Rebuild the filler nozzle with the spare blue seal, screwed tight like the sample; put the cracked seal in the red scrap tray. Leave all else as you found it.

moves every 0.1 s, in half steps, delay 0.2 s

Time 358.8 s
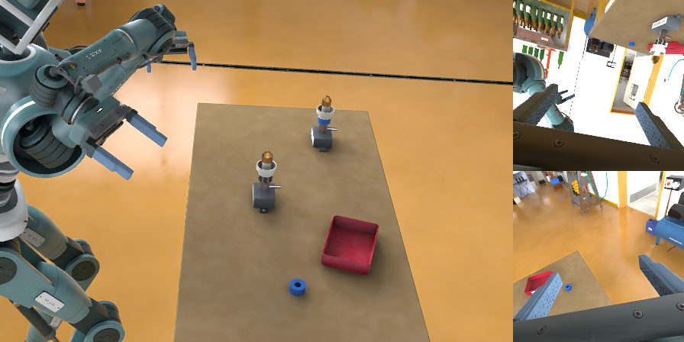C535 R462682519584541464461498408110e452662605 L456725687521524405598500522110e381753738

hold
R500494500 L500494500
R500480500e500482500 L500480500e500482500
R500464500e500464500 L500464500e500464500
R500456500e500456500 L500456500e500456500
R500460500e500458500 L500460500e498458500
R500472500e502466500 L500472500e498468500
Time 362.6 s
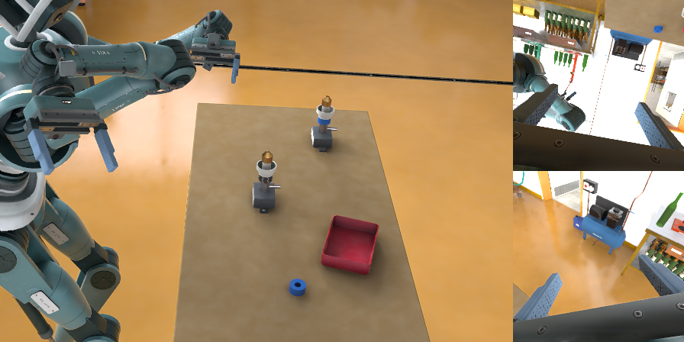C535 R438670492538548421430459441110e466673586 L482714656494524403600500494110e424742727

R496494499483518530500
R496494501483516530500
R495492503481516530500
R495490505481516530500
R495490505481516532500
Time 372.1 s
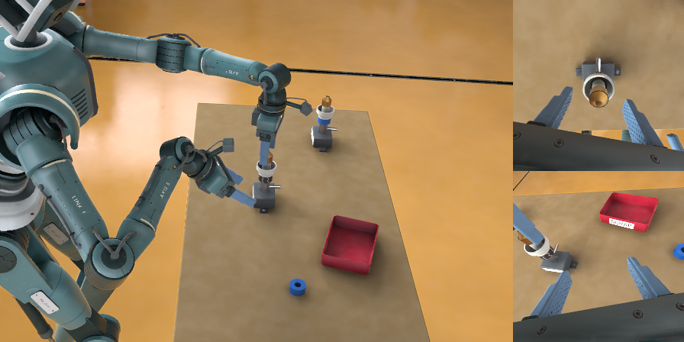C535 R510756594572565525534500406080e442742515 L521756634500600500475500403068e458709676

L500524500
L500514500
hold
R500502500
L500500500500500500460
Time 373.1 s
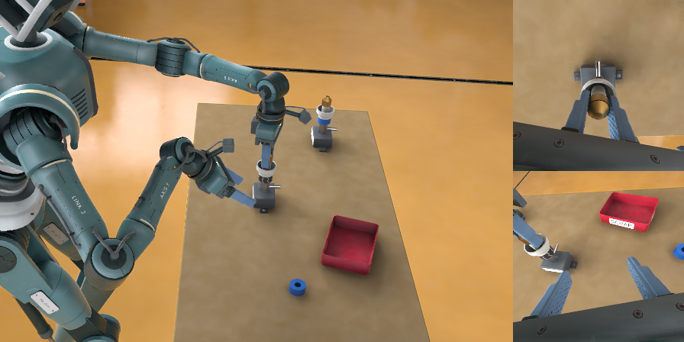C535 R510756595572565526533500406080e442742514 L521761634501600500474501403026e458711676

L500500500500494500500
L500500500500464500500
L500500500500428500500
L500500500500404500500
L500500500500392502500e497510493
L500500500500386502500
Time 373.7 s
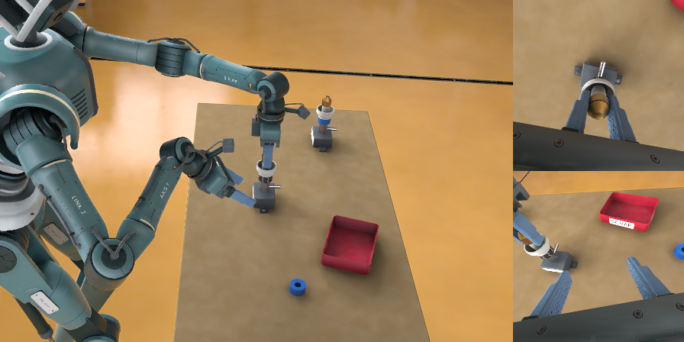C535 R510756595572565526533500406080e442742515 L521761634501600500519500402026e458712676

L500500500498386502500
L500500500498386500500
L500500500498386500500
L500500498498386500500
L500500498498386500500
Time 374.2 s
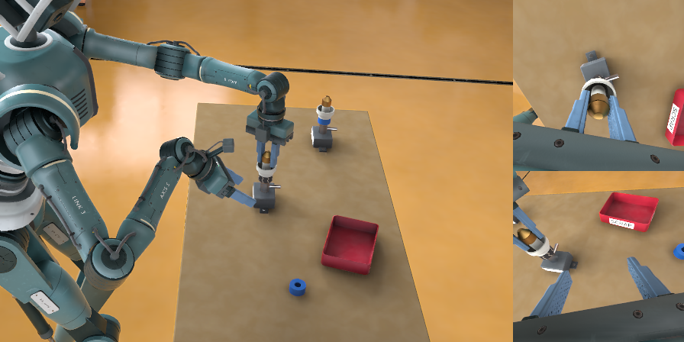C535 R510756595572565526533500406080e442742515 L521761634501600501597499477026e458713675

L500500498498388500500e499512496
L500500498498388500500
L500500498498386500500
L500500498498386500500
L500500498498386500500
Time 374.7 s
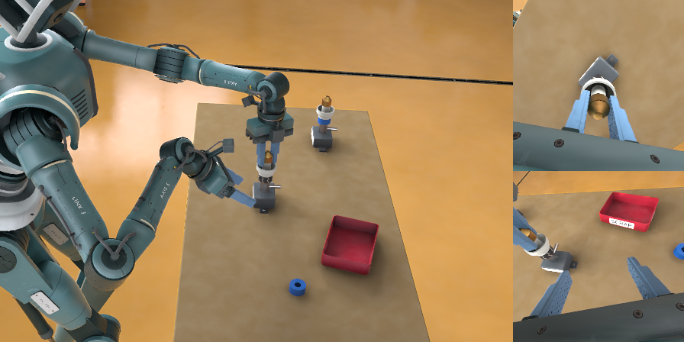C535 R510756595572565526533500406080e442743515 L521760634501600501577499564026e458715674

L500500498498386500500
L500500500498386500500e497514495
L500500500498386500500
R500500500 L500500500498386500500
L500500500498386498500
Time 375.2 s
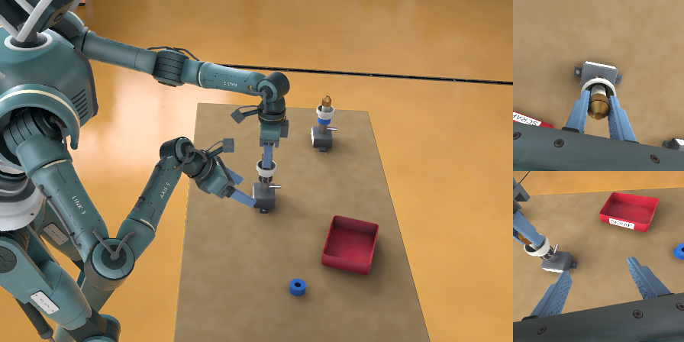C535 R510756594572565526533500406080e442742514 L521760634500600501483499598026e457717672

L500500500500386498500
L500500500500386500500
L500500500500386500500
L500500500500388500500
L500500500500386500500e499498506
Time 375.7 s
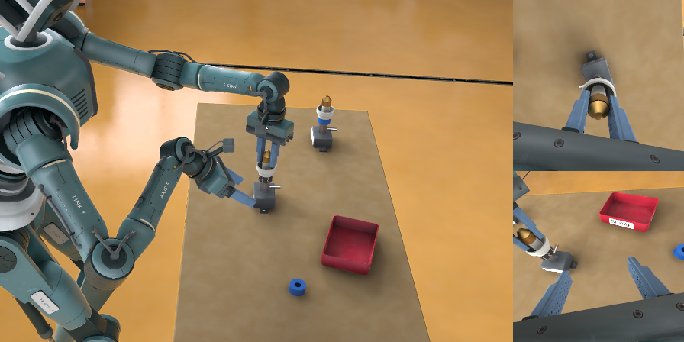C535 R510756595572565526533500406080e442742515 L521760634501600500403501525026e457719671

L500500500500388500500
L500500500500400500500
L500500500500420500500
L500500500500452500500
hold
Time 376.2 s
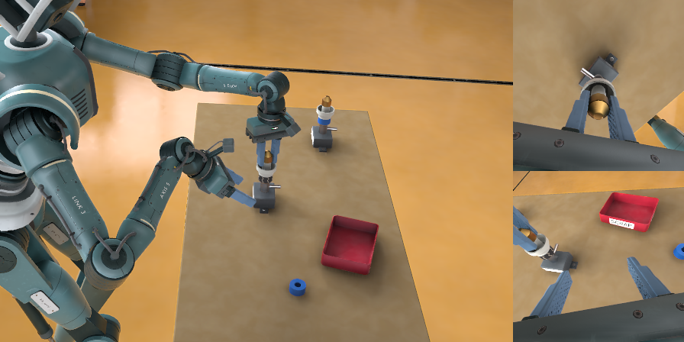C535 R510756595572565526533500406080e442742515 L521760634501600500416501446026e457719671

hold
L498500500500500500500
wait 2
L500500500500500500510
L500500500500500500508
L500500500
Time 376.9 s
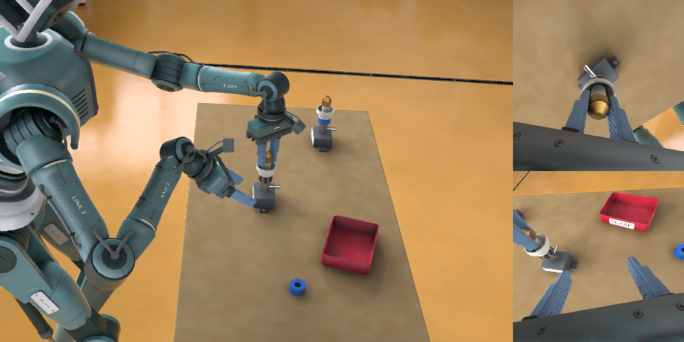C535 R510756595572565526533500406080e442742515 L521760634501600500421501439032e457719671

hold
L500502500500506500504
L500500500500538500500
L500500500500574500500
L500498502500598500500
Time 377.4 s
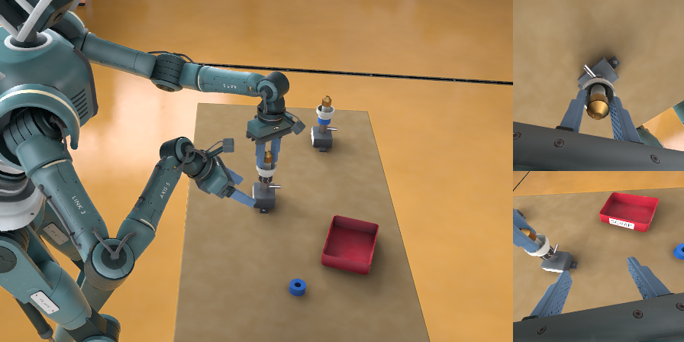C535 R510756595572565526533500406080e442742515 L521760634501600500414501448038e457719671

L500500500500608500500
L500498500500614498500
L500498500500614500500
L500500500500614500500
L500500498500614500500
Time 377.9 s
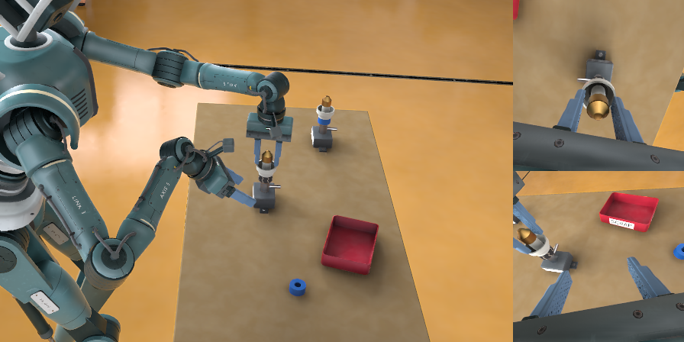C535 R510756595572565526533500406080e442742515 L521760634501600501405501532038e457717673

L502500500500614500500
L502498500500614500500
L500500500500614500500
L500500500498614500500
L500498500498612500500e499500504
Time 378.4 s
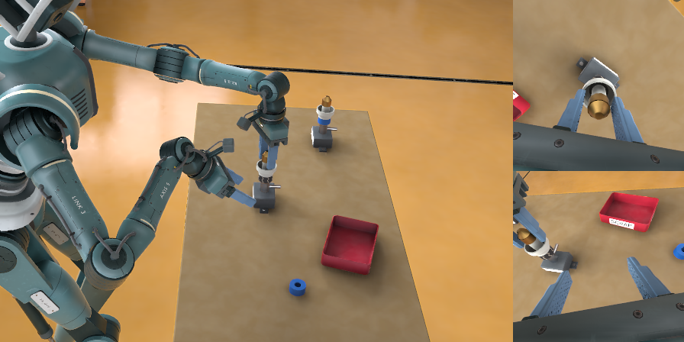C535 R510756595572565526533500406080e442742515 L521760634501600501480499598038e458714674

L500498500500614500500
L500500500500614498500
L500500500500614498500
L500500500500614500500
L500500500500614500500
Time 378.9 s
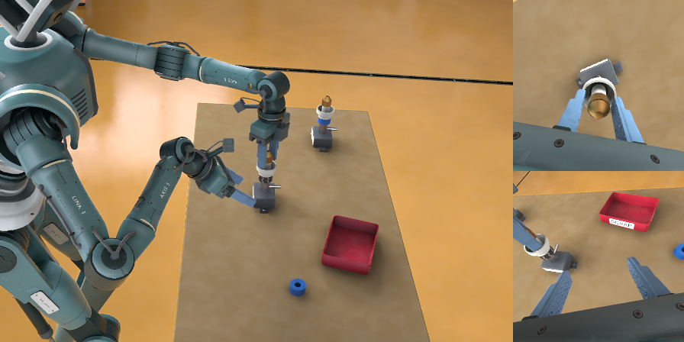C535 R510756595572565526533500406080e442742515 L521760634501600500574499567038e458713675

L500500500500614500500
L500500500500612500500
L500498500500614500500
L500500500500614500500
L500500500500614500500
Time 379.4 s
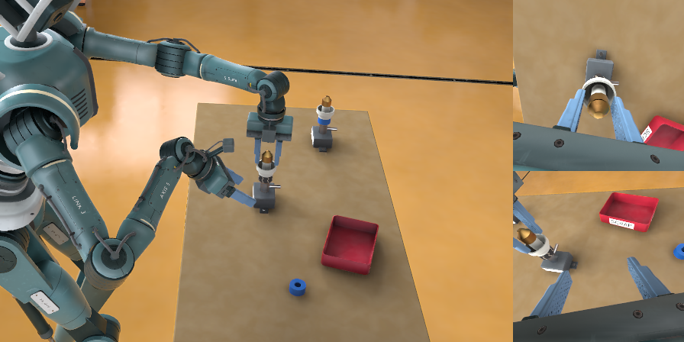C535 R510756595572565526533500406080e442742515 L521760634501600500595499470038e458711676

L500500500500612500500
L500498500500602498500
L500500500500584500500e498504500
L500500500500550500500
hold
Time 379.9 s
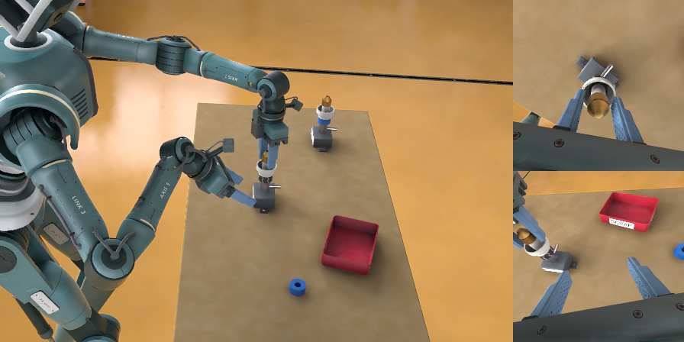C535 R510756595572565526533500406080e442742515 L521760634501600500527500404038e458710676

hold
L500500500500500500462
hold
hold
hold
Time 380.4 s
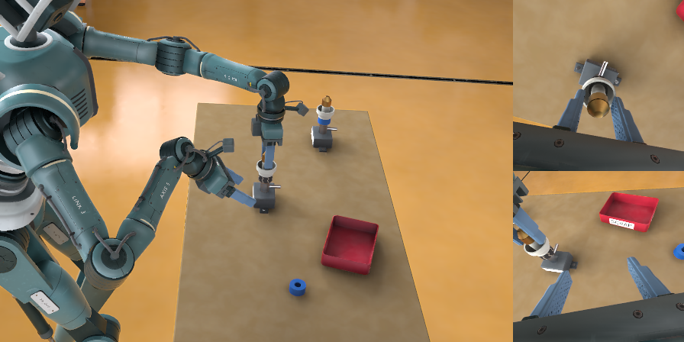C535 R510756595572565526533500406080e442742515 L521760634501600500513500401033e458710676

hold
hold
L500500500500492500500
L500500500500458500500
L500500500500420500500
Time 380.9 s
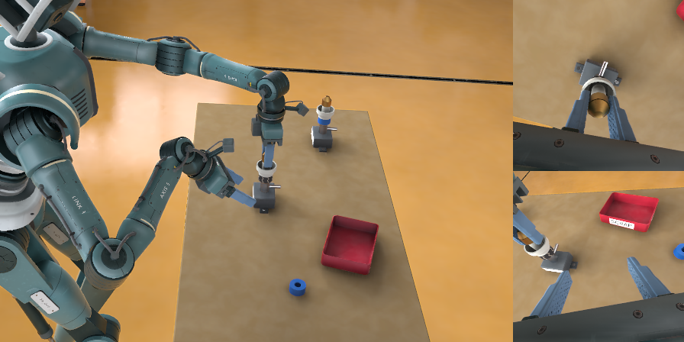C535 R510756595572565526533500406080e442742515 L521760634501600500518500402026e458710676

L500500500500398500500
L500500500500392500500
L500500500500388502500
L500500500500386502500
L500500500500386502500
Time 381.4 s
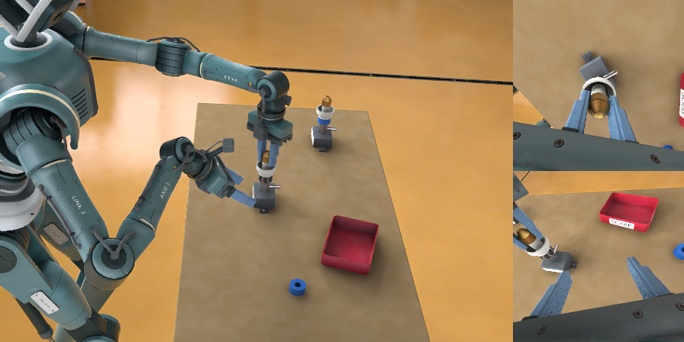C535 R510756595572565526533500406080e442742515 L521760634501600501586499449026e458711676

L500500500498386502500
L500500500498386500500e500512498
L500500500500386500500
L500500500500386502500
L500500500498386500500
